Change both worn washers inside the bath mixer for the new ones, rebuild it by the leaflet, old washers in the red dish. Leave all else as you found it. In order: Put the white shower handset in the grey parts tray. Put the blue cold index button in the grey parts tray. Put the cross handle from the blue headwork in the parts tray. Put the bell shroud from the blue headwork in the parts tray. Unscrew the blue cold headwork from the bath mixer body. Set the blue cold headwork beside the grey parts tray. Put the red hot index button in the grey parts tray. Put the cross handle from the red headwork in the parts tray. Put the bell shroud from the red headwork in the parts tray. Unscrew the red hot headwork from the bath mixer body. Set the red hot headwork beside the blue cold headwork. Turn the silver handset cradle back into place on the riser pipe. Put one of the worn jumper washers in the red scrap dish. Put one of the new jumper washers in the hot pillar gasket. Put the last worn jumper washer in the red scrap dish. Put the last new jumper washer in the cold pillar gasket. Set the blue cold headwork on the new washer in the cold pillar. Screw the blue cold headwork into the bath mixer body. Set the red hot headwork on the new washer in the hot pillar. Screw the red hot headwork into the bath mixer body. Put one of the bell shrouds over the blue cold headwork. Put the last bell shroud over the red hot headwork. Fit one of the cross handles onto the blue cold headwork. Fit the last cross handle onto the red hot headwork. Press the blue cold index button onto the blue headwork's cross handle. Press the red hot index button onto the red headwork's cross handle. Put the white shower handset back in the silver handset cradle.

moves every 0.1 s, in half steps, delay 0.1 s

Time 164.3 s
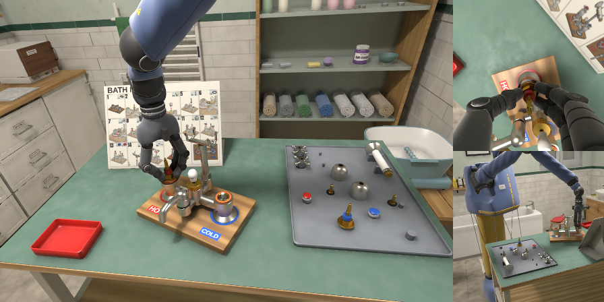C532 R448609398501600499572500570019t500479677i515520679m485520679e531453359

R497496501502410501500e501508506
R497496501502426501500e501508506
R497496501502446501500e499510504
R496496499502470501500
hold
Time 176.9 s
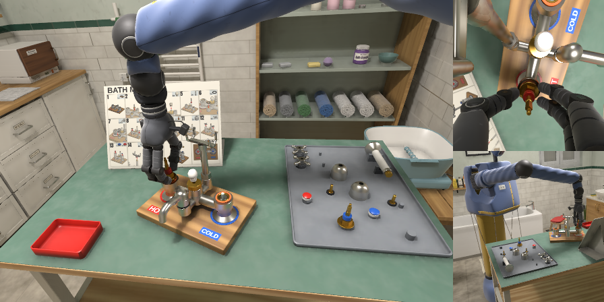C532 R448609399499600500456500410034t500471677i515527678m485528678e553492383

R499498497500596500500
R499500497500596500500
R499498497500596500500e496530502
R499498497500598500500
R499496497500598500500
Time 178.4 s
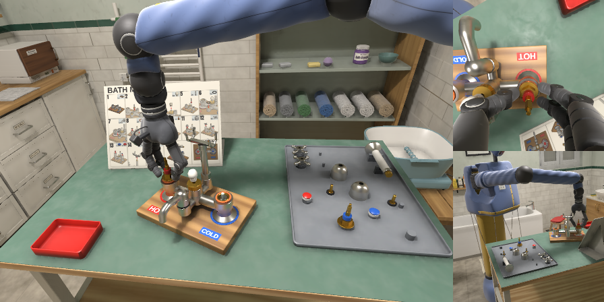C532 R448609399500600500419500559032t500472677i515526678m485526678e553500385

Rt500504498i500499499m500500499
R499500497500494500500t500509497i500493497m500496498e498498499
R499498497500476500500t500511498i500492498m500494499e492476494
R498498499502452501500t500510498m500494499
R498498496502426501500t500510497i500492498m500494498
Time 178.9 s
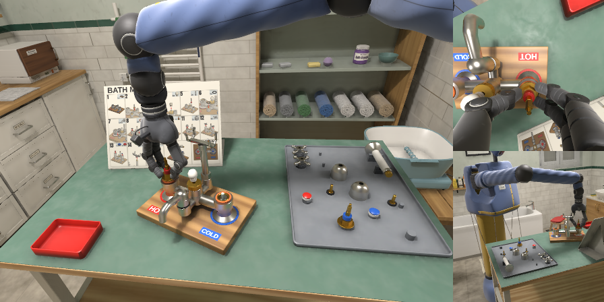C532 R448609398500600499415500552021t500477677i515521678m485520678e553497384

R499500497501410498500m500493498
R497500498501404498500t500511496i500491497m500492497
R497498498501402498500e490472490
R499498497500400500500t500512496i500490497m500491497
R499498497500398500500t500513495e486466488
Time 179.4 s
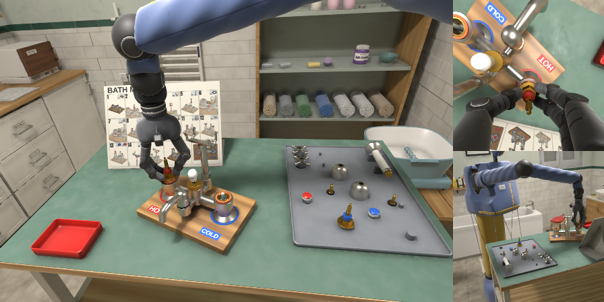C532 R448609399500600500404500473020t500478677i515520678m485520678e551490383

R499498497503398499500t500514495i500489496m500490496
R498498496503398499500
R498498496500398500500t500515495i500488496m500489496e480466484
R499498497500398500500
R499498497503398499500
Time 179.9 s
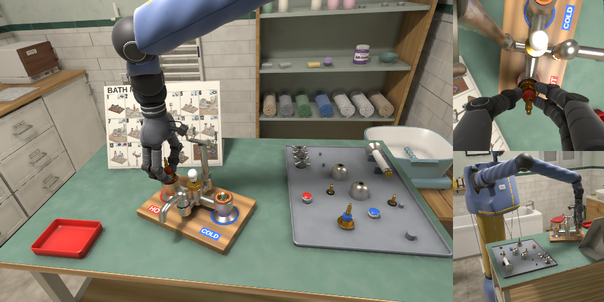C532 R448609399500600499467499406019t500478677i515520678m485520678e548479379

R499498497503398499500
R499498497501396498500e477464477
R499498497500394500500
R499498497502394501500e475460473
R499498497503392499500
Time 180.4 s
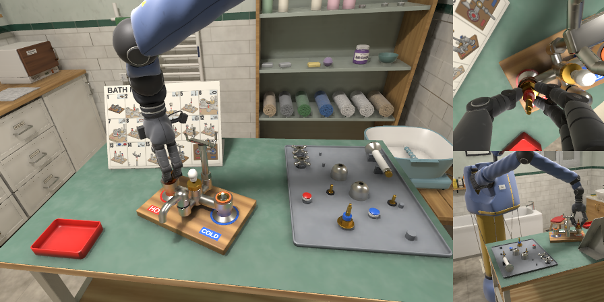C532 R448609398500600499561499420019t500479677i515521678m485520678e543468373

R498496499503392499500
R498496499500392500500
R498496499500392500500
R498496499503394499500
R498496499503396499500
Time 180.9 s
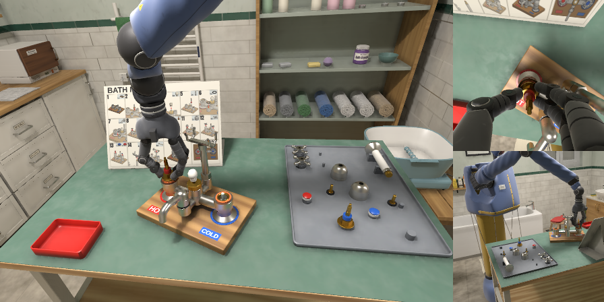C532 R448609398500600499600500500019t500479677i515521678m485520679e536457364

R497496501502402501500
R499496502502406501500e489496492
R499496502502406501500e498508503
R499496502503410499500e499510504
R497496501503426499500e496508502
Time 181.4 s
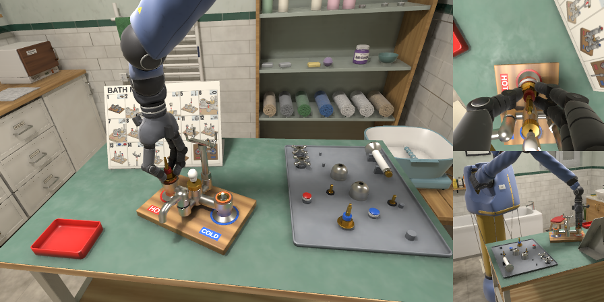C532 R448609398500600499551501586019t500479677i515521678m485520679e531452359

R496496502500446500500e495510504
R494496501500470500500
hold
hold
R499498497500500500500
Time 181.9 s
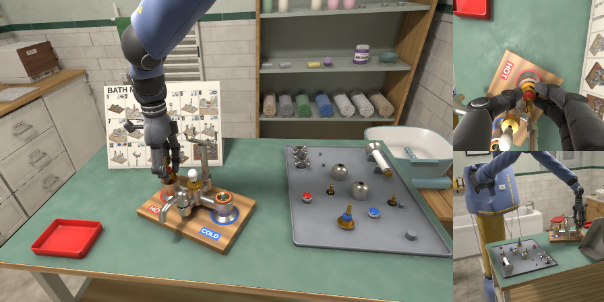C532 R448609398500600499510501600019t500479677i515520678m485520679e531452359

hold
hold
hold
R499496497500500500500
hold
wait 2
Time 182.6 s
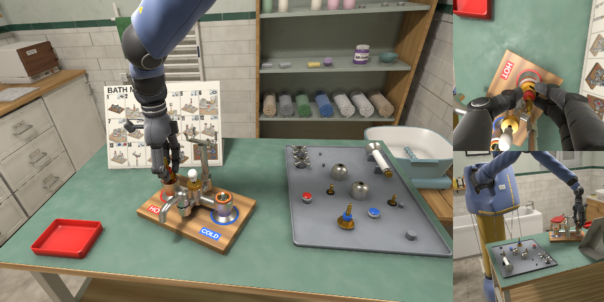C532 R448609398500600499509501600019t500479677i515521679m485520679e531452359

hold
R498496499503498499500t500507497i500494498m500494498
R496496499t500499500i500499500m500499500
R494496501502502501500t500498500i500502500m500502500e502518511
R496496499502508501500t500497500i500503500m500503500e511522520
R497498501500526500500t500497500i500505500m500505500
R498500499500548500500t500494500i500507500m500507500
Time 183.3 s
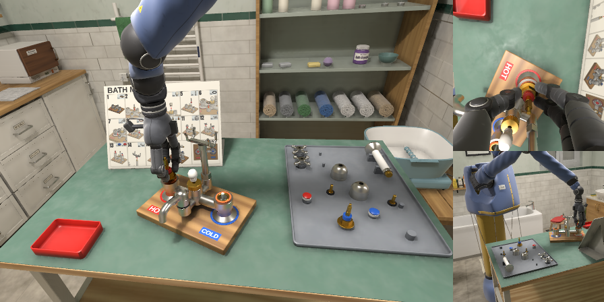C532 R448608398500600500511500599023t500476677i515522679m485521679e533453360

R499500497500574500500t500494500i500505500
R499498497500596500500
R501498498500606500500t500499499m500501499
R499498497500606500500t500501499
R499498497500606500500t500501500
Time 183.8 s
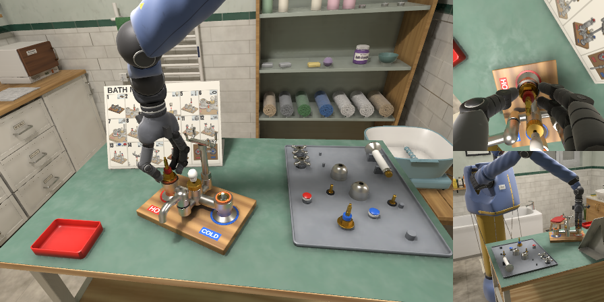C532 R448608399500600500575500566036t500470677i515528679m485528678e539461368

R499498494500606500500
R499500497500606500500i500499499e516548526
R499500497500606500500
R499498497500604500500
R499498497500602500500e512544518
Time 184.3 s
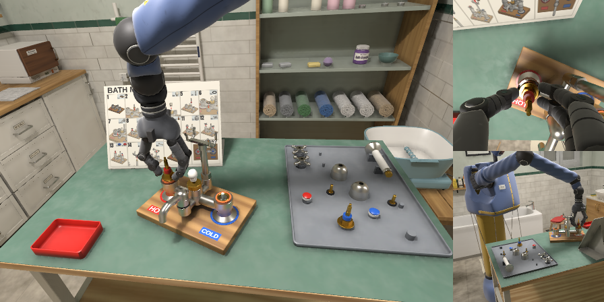C532 R448608399500600500596500472035t500471677i515527678m485528678e546472376

R499498497500602500500
R499500497500602500500
R499500497500600500500
R501498496500600500500e502542511
R501498496500602500500
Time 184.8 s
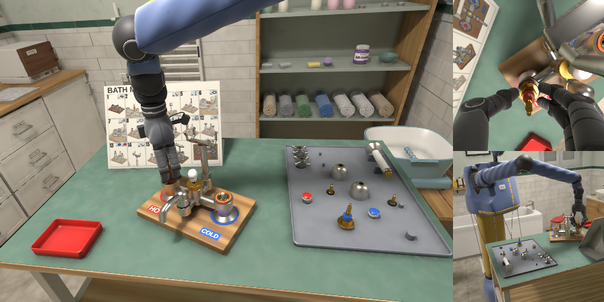C532 R448608399500600500531500405035t500471677i515527678m485528678e550484381

R499498497500602500500
R499500497499600502500e502540508
R497498498500598500500
R498498496500596500500
R501498496500596500500
